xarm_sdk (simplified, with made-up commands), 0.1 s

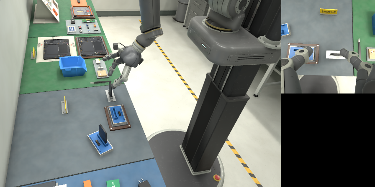R 477 -78 150, 57 3 -82, 6 -100 0, 70, tips 0 -52 176, 30 123 158, 0 41 178, -30 123 158. Base. Camera 614 763 771, -24 -73 -64, -97 23 10
arm.set_servo_cartesian([477.0, -77.8, 150.0, 179.9, -34.9, 3.5])
arm.set_gripper_position(393)
arm.move_thumb(0.0, -52.3, 175.8)
arm.move_index(30.3, 123.4, 157.8)
arm.move_middle(0.0, 41.3, 178.0)
arm.move_ring(-30.3, 122.8, 157.9)
base.move(0.0, 0.0, 0.0)

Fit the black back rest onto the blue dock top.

arm.set_servo_cartesian([476.1, -111.9, 118.7, 180.3, -36.6, 3.3])
arm.set_gripper_position(394)
arm.move_thumb(0.0, -49.6, 175.7)
arm.move_index(30.3, 124.9, 156.6)
arm.move_middle(0.0, 44.7, 178.4)
arm.move_ring(-30.3, 124.5, 156.5)
base.move(0.1, 0.0, 0.0)
